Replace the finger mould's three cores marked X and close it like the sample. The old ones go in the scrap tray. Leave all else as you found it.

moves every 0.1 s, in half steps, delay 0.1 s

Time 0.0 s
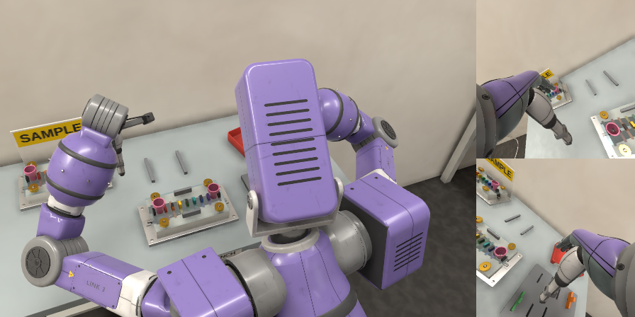C544 R521691453500600500450500587096t515488623i521606624m504606625r487607622e593684453 L433680429500600500550500413096t515512623i521394624m504394625r487393622e419684361

hold
B498500494
B493501479
B486502461
B483502452
B484501457
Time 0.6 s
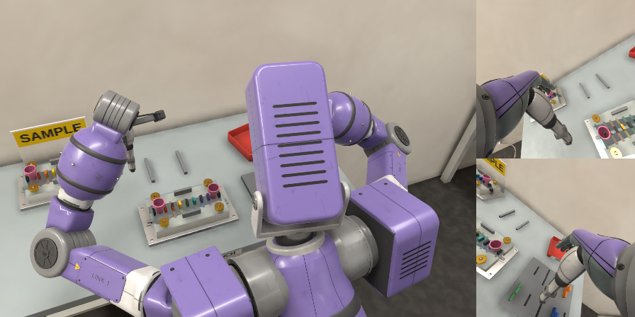C544 R531691451500600500457500590096t515488623i521606624m504606625r487607622e600684448 L441680433500600500543500410096t515512623i521394624m504394625r487393622e422684365

B490501472
hold
hold
hold
hold
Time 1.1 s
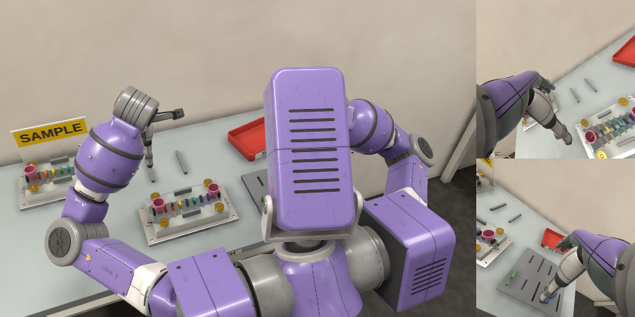C544 R540691449500600500463500593096t515488623i521606624m504606625r487607622e612684438 L449680437500600500537500407096t515512623i521394624m504394625r487393622e427684371

hold
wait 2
Lm500501500
Li498500500m500515500r500508501
Li496500500m500547485r500538496
Li495500500m501555465r502563471
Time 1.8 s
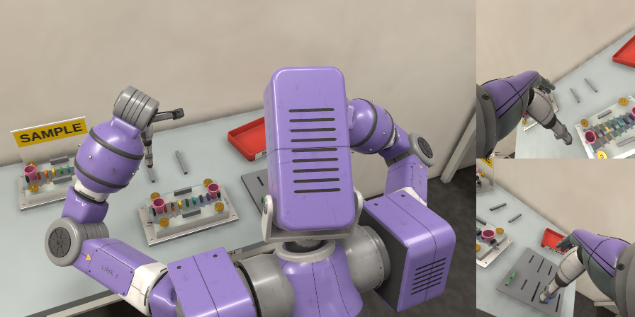C544 R541691448500600500463500593096t515488623i521606624m504606625r487607622e612684438 L449680437500600500537500407096t515512623i521394624m504398625r487395622e426684371

Lm502541453r502553450
Li498500500m502517465r503526455
Lr501504474
hold
Lr500499495
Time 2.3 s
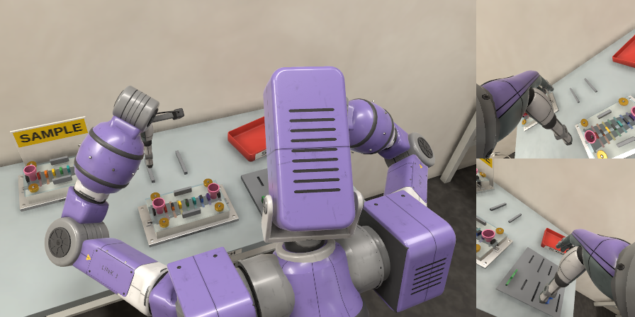C544 R541691448500600500463500593096t515488623i521606624m504606625r487607622e612684438 L449680437500600500537500407071t515512623i516395624m506456576r490460571e426684371

Rm500499500
Ri498500500m500485500r500492501 Lr500500499
Ri496500500m500453485r500462496
Ri495500500m501445465r502437471
Rm502459453r502448450
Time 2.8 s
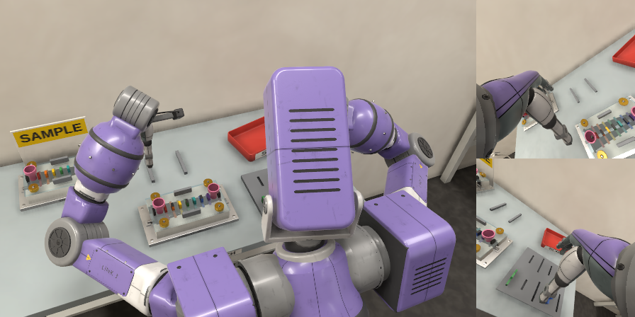C544 R541691448500600500463500593092t515488623i519606624m504585623r487592623e612684438 L449680437500600500537500407072t515512623i515394624m506457575r490460566e426684371

Ri498500500m502483465r503474455
Rr501496474
hold
Rr500501495
hold
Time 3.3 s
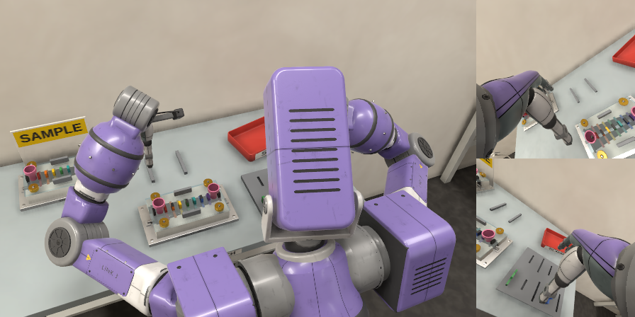C544 R541691448500600500463500593072t515488623i515605624m506543575r490540568e612684438 L449680437500600500537500407071t515512623i515394624m506457575r490460566e426684371

R497502499499500503500r500500499
R491506496495502507500
R485510494491504512500
R479512491488506516500e501510497
R474516487484508520500e504512495
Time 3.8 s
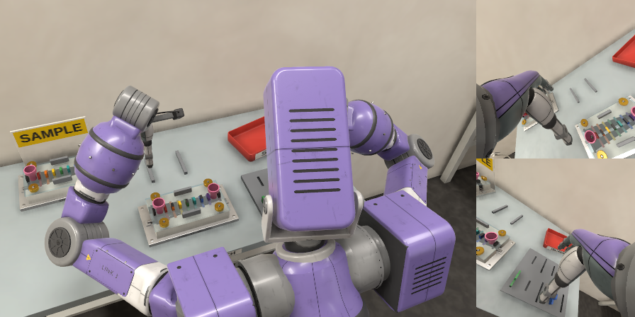C544 R539692448496600497464501593072t515488623i515606624m506543575r490540566e612685438 L449680437500600500537500407071t515512623i515394624m506457575r490460566e426684371

R468518484479510523500e507516496
R464520481473512529500e508522493
R460520479470514533500e507528492
R457520476465518536500e506532490
R453518469455522539500e508532489
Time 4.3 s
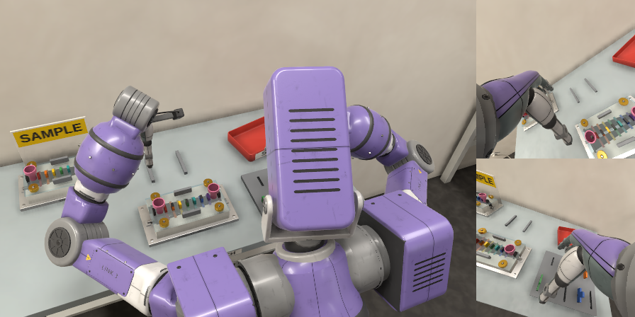C544 R529696443473594479471513595072t515488623i515606624m506543575r490540566e613690437 L449680437500600500537500407071t515512623i515394624m506457575r490460566e426684371

R450516468448526543500e510534485
R452510467444528543500e513536481
R454506466437530542500e512538480
R453500465428532543500e513540479
R453492465414534544500e512540477
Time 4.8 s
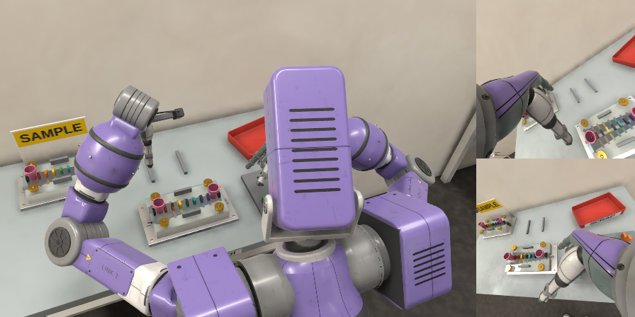C544 R516698433435560453482548586072t515488623i515606624m506543575r490540566e615699433 L449680437500600500537500407071t515512623i515394624m506457575r490460566e426684371

R453476462403530543500e512536477
R454456455392520545500e508530482
R457434453395506543500e500518491
R462416462402496541500e491508500
R469406478410492537500e488498507
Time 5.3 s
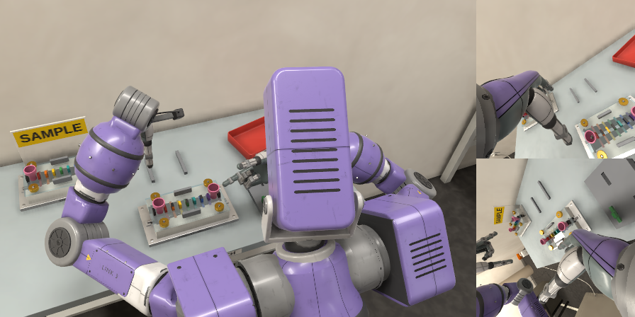C544 R503687422415485449469591526072t515488623i515606624m506543575r490540566e617707429 L449680437500600500537500407071t515512623i515394624m506457575r490460566e426684372

R476404498414494535500e485494511
R480410521414498530500e484492512
R479418544409502526500e482494513
R477432566409508521500e482492513
R476450584406512516500e482492513
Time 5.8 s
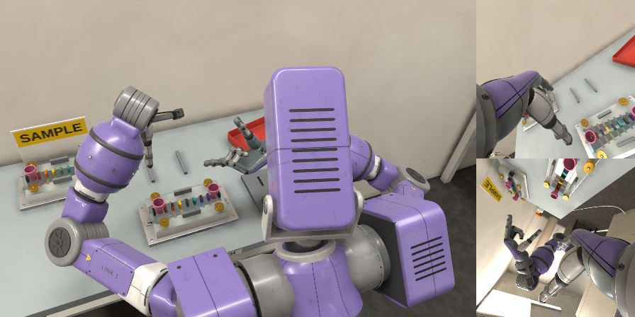C544 R497662425428433483444571457072t515488623i515606624m506543575r490540566e613705431 L449680437500600500537500407071t515512623i515394624m506457575r490460566e426684371

R473474600404516508500e482492513
R473498607405518503500e482490513
R470520602413518496500e479490512
R468534589424520492500e476488514
R465536568438518487500e470486517
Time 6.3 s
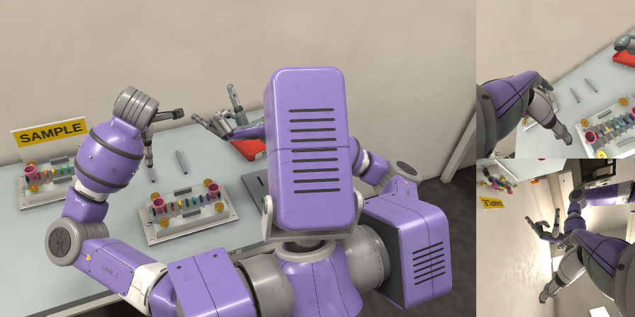C544 R490658453435442549432516428072t515488623i515606624m506543575r490540566e608703434 L449680437500600500537500407071t515512623i515394624m506457575r490460566e426684372

R460538543453516481500e466484517
R455540525463512475500e460482518
R455536509468506472500e459486516
R465532499467500475500e463492512
R476526498459496480500e467500507
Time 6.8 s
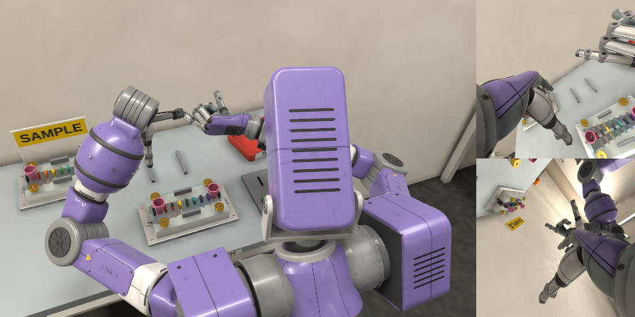C544 R480669465436479574424499435072t515488623i515606624m506543575r490540566e599700438 L449680437500600500537500407071t515512623i515394624m506457575r490460566e426684371

R488522500447494484500e471510502
R495528503430494486500e470512501
R497544502413498480500e470504503
R495562496404504469500e466486510
R497568486409508460500e467470514
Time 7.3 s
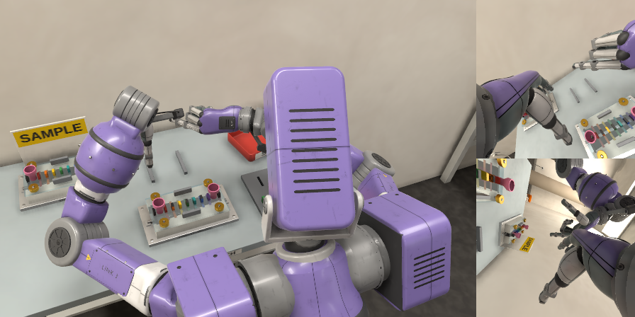C544 R476679465434530569425477438072t515488623i515606624m506543575r490540566e591701439 L449680437500600500537500407071t515512623i515394624m506457575r490460566e426684371

R504564482419512458500e468462513
R511554482431516459500e473460513
R516544484440520458500e475460512
R521536484448522460500e476462511
R521524484457522464500e479466507
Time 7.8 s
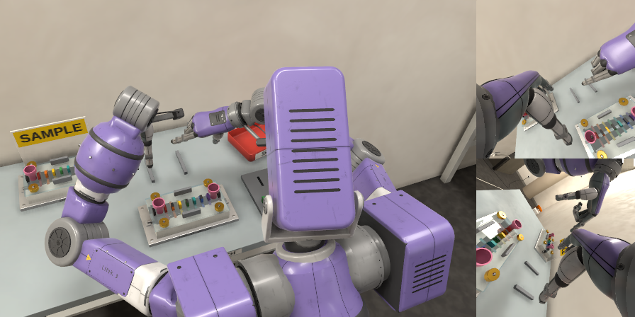C544 R479697460462586534409473467072t515488623i515606624m506543575r490540566e584692443 L449680437500600500537500407071t515512623i515394624m506457575r490460566e426684371

R522518486464520468500e482470505
R521512488468518472500e484472504
R517508490476516477500e490476503
R514504492480514481500
R512504493485512486500
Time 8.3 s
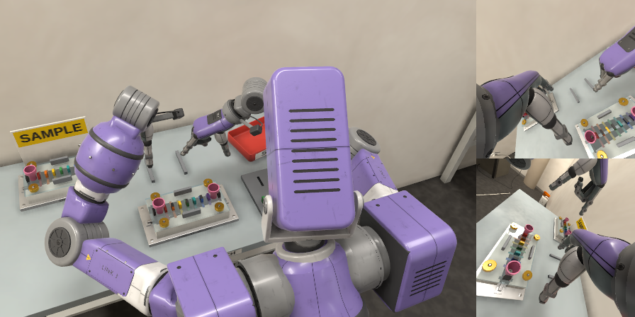C544 R485702455491599508401492490072t515488623i515606624m506543575r490540566e580685444 L449680437500600500537500407071t515512623i515394624m506457575r490460566e426684371

R509502495491508489500
R505500497496504493500
hold
hold
L502502499500502500500
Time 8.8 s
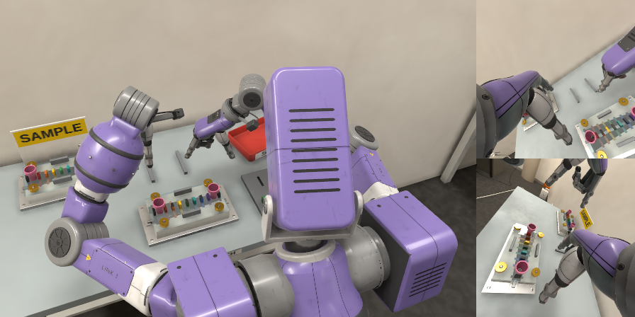C544 R488702454500600500400500497072t515488623i515606624m506543575r490540566e578683444 L449680437500600500537500407071t515512623i515394624m506457575r490460566e426684371

R500502500t500506502i500495502 L503510494500514500500t500494502i500505502e489500481
R500506500t500511502i500489502 L506518485500526500500t500489502i500511502e477500460
R500508500t500511501i500489501 L509524479500534500500t500489501i500511501e470496446
R500512500t500511500i500488500 L511528478500538500500t500489500i500512500e470494439
R500514500t500509499i500490499 L511528478500540500500t500491499i500510499e474496441
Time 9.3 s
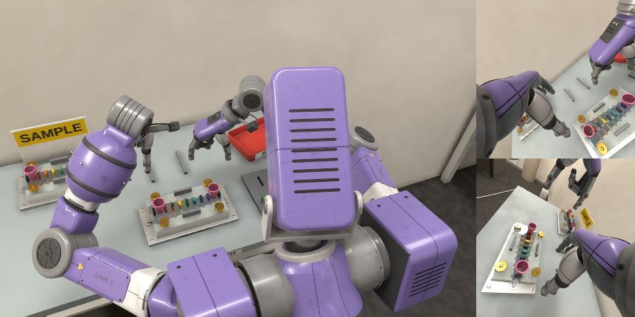C544 R488703454500600500400500497054t515499625i515594626m506543575r490540566e578683444 L451684434499600500519500402054t515501625i515406626m506457575r490460566e423684365

R500516500t500510500i500488500 L511528478499542498500t500490500i500512500e481504449
R500522500t500512500i500488500 L511530478499542498500t500488500i500512500
R499524503t500512500i500488500 L510528476501542497500t500488500i500512500
R501526502498500501500t500510500i500495500 L509528479501540497500t500490500i500505500
R500528500t500507500i500496500 L509528479500540500500t500493500i500504500
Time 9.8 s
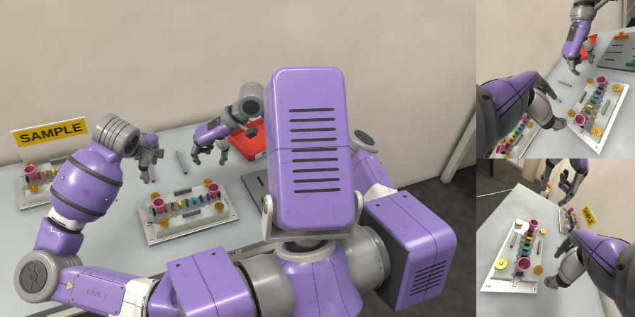C544 R488708454500600500400500497028t515516625i515575625m506543575r490540566e579686444 L454691428500600500482500402028t515484625i515425625m506457575r490460566e418686353

R500524500t501508498i501488498m500500498r500500499 L509528479500538500500t501492498i501512498m500500498r500500499
R500522500t500499500i500498500m500501500r500500499 L511528478500538500500t500501500i500502500m500500499r500500499e500526479
R500520500t500504499i500496499 L511530478499540498500t500496499i500504499
R500520500t499498501i499505501m500500501r500500501 L511530478499540498500t499502501i499495501r500500501
R500520500r500500501 L509528479500540500500r500500501
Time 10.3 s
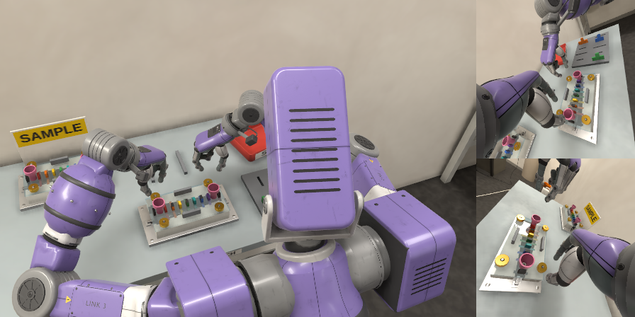C544 R488714454500600500400500497019t515523624i516569625m506544574r490540565e580690443 L456699422500600500449500414018t515477624i516431625m506457574r490460565e418691347

R500518500 L509528479500540500500
R500518500 L511528478498540501500m500500501
R500518500 L511530478498540501500
R499520498 L511530478500540500500
R500520500 L509530479500540500500
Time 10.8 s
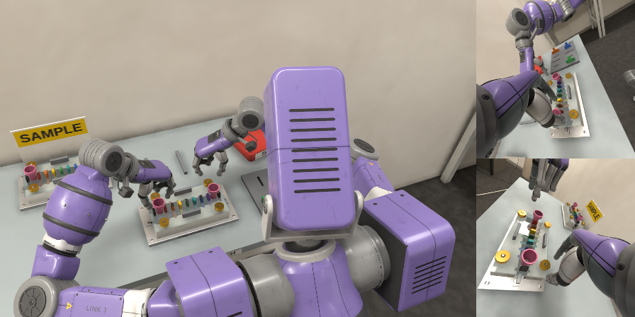C544 R488719454500600500400500497022t515521625i515572625m506543575r490540566e581692443 L459706416500600500422500438022t515479625i515428625m506457574r490460566e418695344

R500518500 L508530482500540500500
R500516500 L507532484497536499500
R500516500 L507546487497524499500
R500514500 L504560491500510500500
R500510500 L502560495
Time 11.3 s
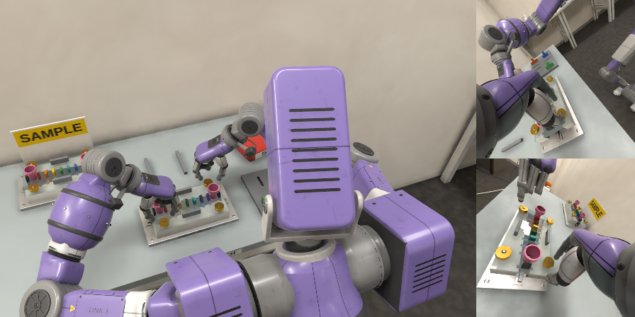C544 R488724454500600500400500497022t515521625i515572625m506543575r490540566e581695442 L461716412500600500407500462022t515479625i515427625m506457574r490460566e420699344

R500506500 L501550497
L500530500
hold
hold
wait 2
R508500498 L489500497
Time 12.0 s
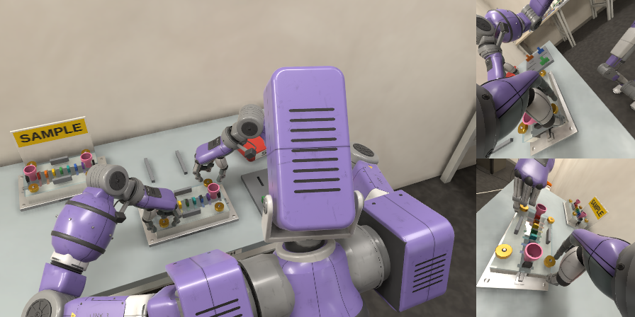C544 R488725454500600500400500497022t515521625i515572625m506543575r490540566e581696442 L461725412500600500407500463022t515479625i515427625m506457574r490460566e420703340

R515500494 L480500497
R520500482 L473500508
R523500471e528498500 L471500521
R533502465i501495500 L455500523
R545502470i502489499 L443500513i499510499
